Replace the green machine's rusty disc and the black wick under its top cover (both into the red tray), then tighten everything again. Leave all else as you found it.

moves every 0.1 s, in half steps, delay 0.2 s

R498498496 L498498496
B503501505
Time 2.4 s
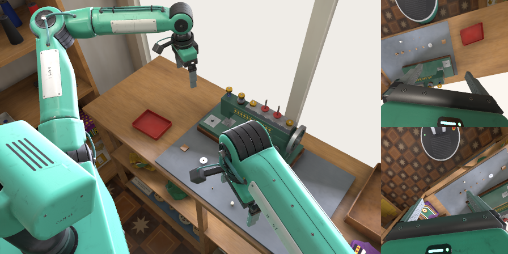C549 R519659330500600500459500591110e555616246 L486665452501600500460500591110e393609442

B509505517
B518510533
B526515548
R501502508 B533519561
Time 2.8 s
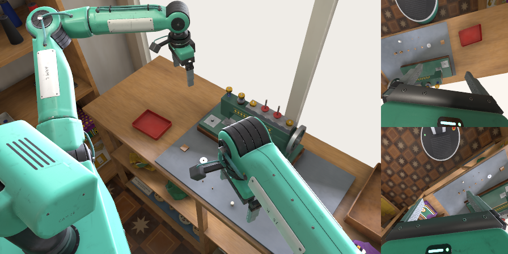C549 R519659334500600500456500590110e557616250 L483665455501600500457500590110e391609443

B538522569
B538522571
B537522570
B534520564
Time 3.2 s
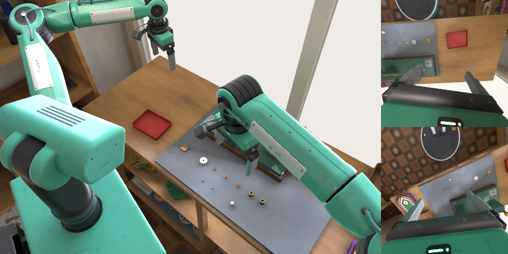C549 R519660371500600499439500579110e573616297 L459666481500600500439500580110e370609449

L497492490 B529517554
B521512539
B512507524
hold
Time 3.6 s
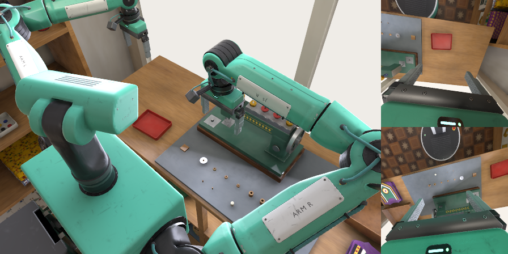C549 R512659395500600499428501569110e578616326 L437666495501600500428501570110e355609451

hold
hold
hold
hold
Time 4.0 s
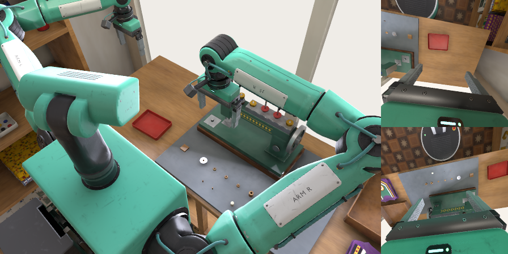C549 R511659397500600500426500567110e578616335 L433665496501600500427500568110e351609450

hold
hold
hold
hold
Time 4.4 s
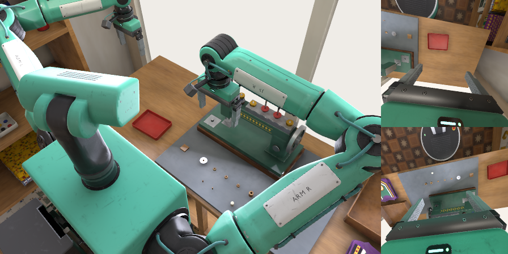C549 R511660399500600499426500567110e578616335 L433666497501600500426500568110e351609451

hold
hold
hold
L498498498500500498500
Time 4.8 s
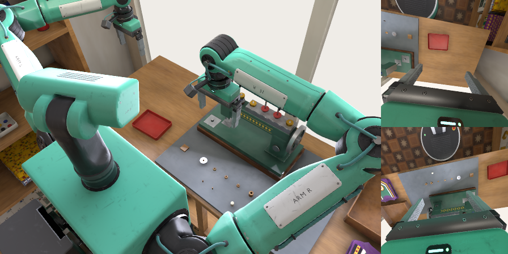C549 R511659398500600500426500567110e578616335 L433665497501600500427500568110e351609451

L494496499502498496500
L492496501501498494500
L490498503501498490500e485510496
L489498507501496488500e481512492
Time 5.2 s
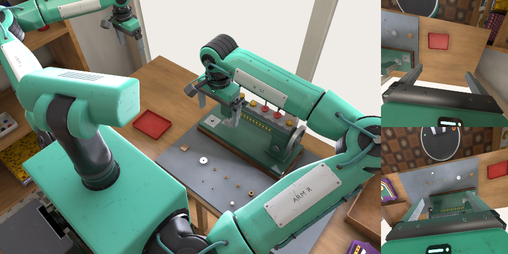C549 R511659398500600499426500567110e578616335 L432665497502600501426501567110e350610450

L487498510502496486500e477516491
L485500510502496484500e471526491
L487500510502496480500e469532492
L487502512501496478500e467538492
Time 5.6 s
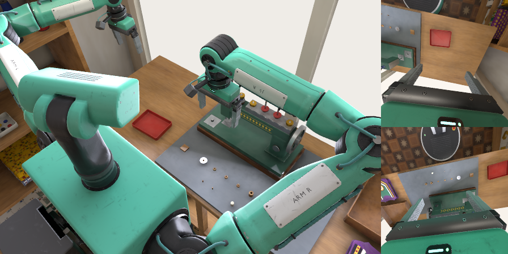C549 R511659398500600499426500567110e578616335 L430665500512599501425508566110e346613449

L489504513503496475500e469542492
L495506513503496475500e469550494
L501506512503498471500e471556495
L507508511502498470500e473558495
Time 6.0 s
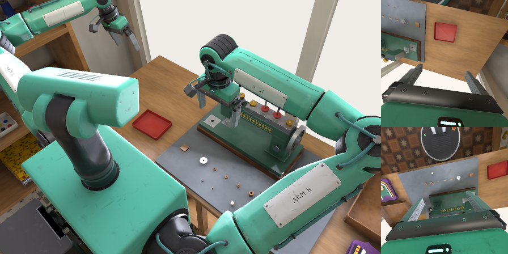C549 R511659398500600499426500567110e578616335 L427666503528596503425520564110e338621447

L513508511502500470500e478566499
L523508509504500467500e484570502
L533506508504502465500e493574507
L545504507504504465500e502582514
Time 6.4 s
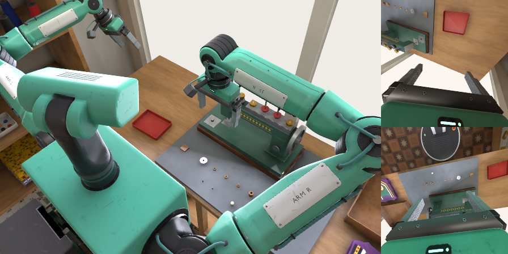C549 R511659398500600499426500567110e578616335 L430668506548588505431535564110e332635446

L557500503504506463500e510584519
L568496500506508463500e519582522
L580490495506510463500e529578527
L593480489506512463500e542576533
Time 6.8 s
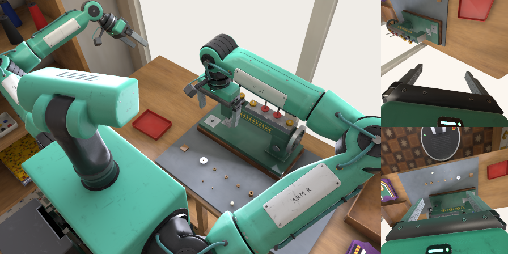C549 R511659398500600499426500567110e578616335 L440669508569572504444549567110e332651448

L603474484506512465500e555578538
L612470479504514467500e567572542
L616474472501514472500e578558545
L619482464496516480500e590552548
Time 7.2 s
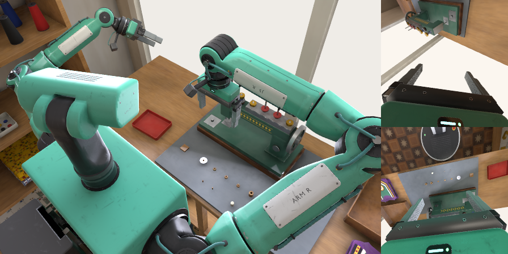C549 R511659398500600499426500567110e578617335 L460665506585552500464559573110e340666454

L622494455491518489500e600540549
L623510447486520500500e611526549
L622526439483522512500e616512547
L619538432481522524500e622500544
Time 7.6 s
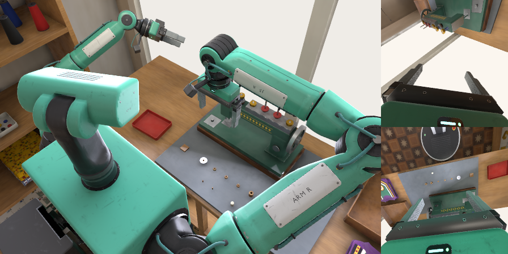C549 R511659398500600499426500567110e578616335 L484663499590541487481565573110e357677464

L612542428484520532500e627486539
L606542421487520540500e629476533
L594536423493518541500e626464525
L582532426499516544500e623452518
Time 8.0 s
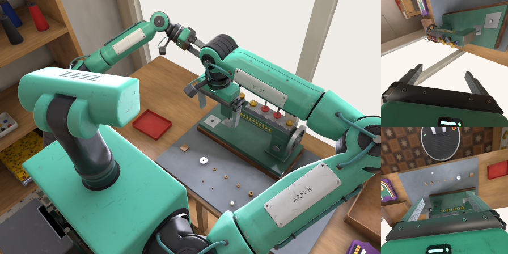C549 R511659398500600499426500567110e578616335 L509672486578554468479571567110e382677472

L568524432505512544500e616444511
L559518439511508543500e607436504
L548512448515506543500e602436496
Re500504502 L539506457517504540500e598434491
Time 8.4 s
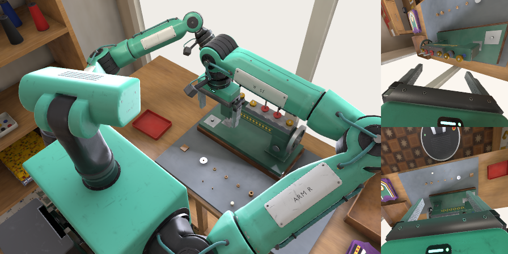C549 R511659398500600499426500567110e578616335 L526678471553575461465562570110e407667476

Re500504502 L532502464519500538500e589434486
L525496473522498534500e576432481
L518492480524496531500e570434478
L513488486523496527500e564444476
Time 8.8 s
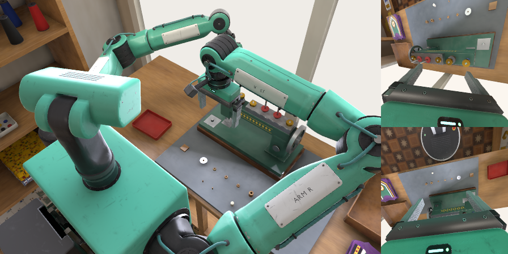C549 R511659398500600499426500567110e578616335 L535680462526593472450537578110e429650474

L509484491523494523500e556448475
L507484495521494522500e547452474
L504484498518494518500e540462477
L502484498516494514500e534468480
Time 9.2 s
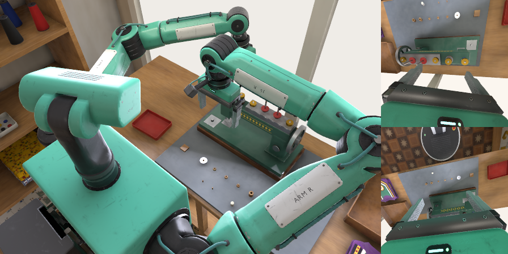C549 R511660398500600499426500567110e578616335 L537678461511599487443517580110e438641470

L500486498513494511500e526474483
L500488500511496507500e520480486
L500492500507498505500
L498496498
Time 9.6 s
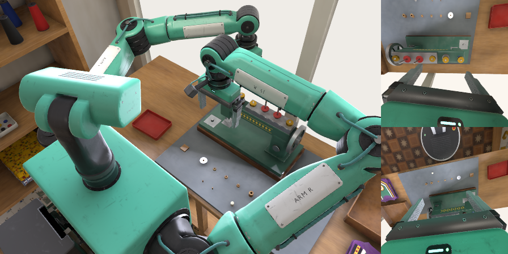C549 R512659398500600499426500567110e578616335 L538675461501600499438502578110e445632466

hold
hold
hold
hold
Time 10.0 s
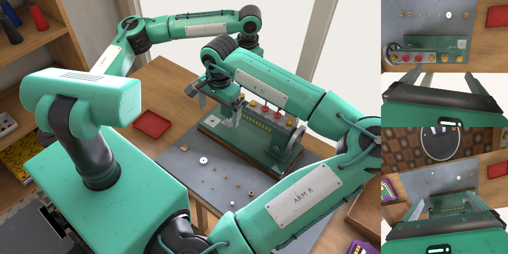C549 R512659398500600499426500567110e578616335 L538675461500600500438500578110e445631465

L498496496
hold
L498496496
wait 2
R502500498500500500460 L498502498502500500460
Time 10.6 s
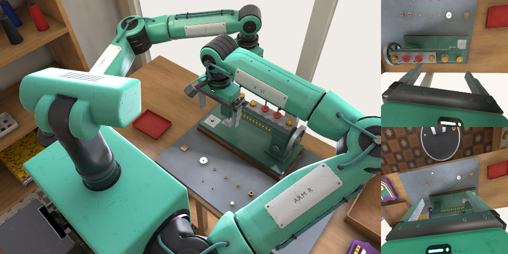C549 R511659398500600499426500567110e578616335 L538674461500600499438500578110e445631465

R522508495500500500460 L496524500502500498460
R546518495502500500460 L496550500502500498460
R574528493502500500462 L498570500500502500464
R594536491 L502572498
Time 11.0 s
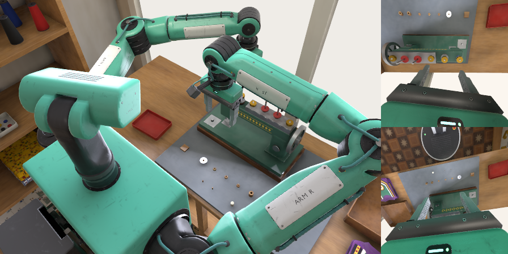C549 R514661398500600500426500567067e579617334 L537678461501600500438500578070e445632466

R606540492e537542441 L500548496e504524502
R606542498e530540446 Le502508502
R600540510500498498500e522538463
R594542525e516538480 L496498498
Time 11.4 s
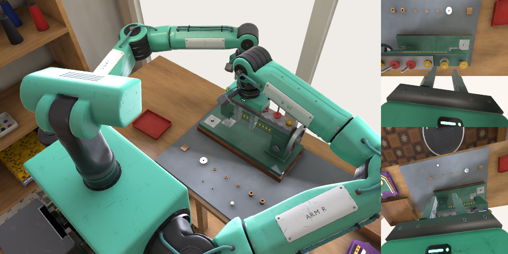C549 R534668397500600500426499567040e586625323 L538690461500600500438500579040e444639467

R589542542e508536501
R585540556e502530518
R578540567e496526533
R571538574e489522548
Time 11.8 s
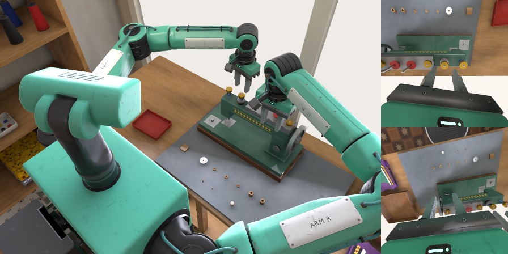C549 R554677403500600500425500566040e590633318 L537690461500600500438500579040e444639467

R566536579
R561536577
R550544563
R533548544 L498500498
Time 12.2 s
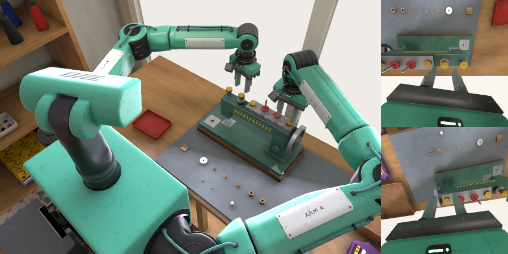C549 R570686418500600499425500567040e588637326 L537690461500600500438500579040e444639467

R515538522502498500500 L498506496
R501524506 L498510496
R496512498 L498510498
L498506498
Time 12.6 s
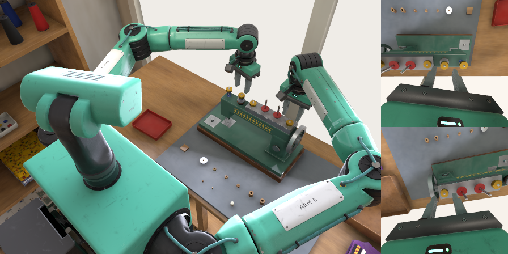C549 R577695426499600500425500566040e586643333 L537691461500600500439500579040e444639468

hold
hold
hold
R498498498
hold
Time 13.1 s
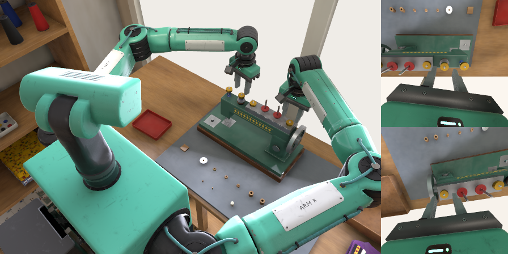C549 R576696426500600500425500566040e586644333 L537692461500600500438500579040e444640468

hold
hold
hold
R496498498
R496496496
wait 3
R500518498 L498520500
R502534498 L498538500
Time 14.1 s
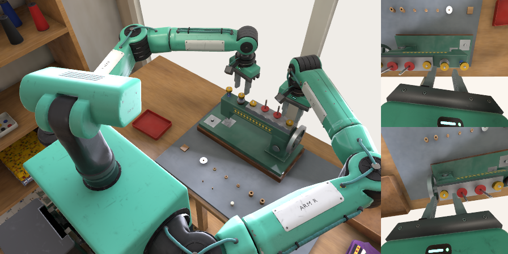C549 R576696426500600500425500566040e587643333 L537692461500600500438500579040e444640468

R502538498 L498542500
R500528500 L498528500e504514500
R498514498 L498514498e508502497
R496504496500506498500 L498504496500506500500e506504497
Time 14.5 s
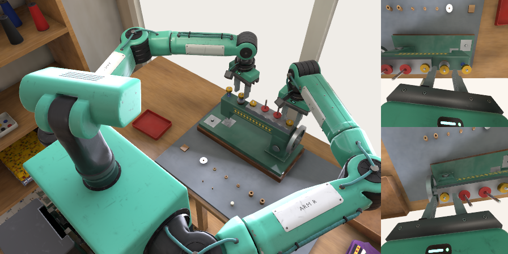C549 R577701426500600500425500566040e587646333 L537698461500600500438500579040e444643468

R498498498500532500500 L498500496500534500500e508504497
R498498500500562500500 L498500498500568500500
R498500500500586500500e496494504 L498500500500594500500
R498498498500600500500 L498498500500608500500
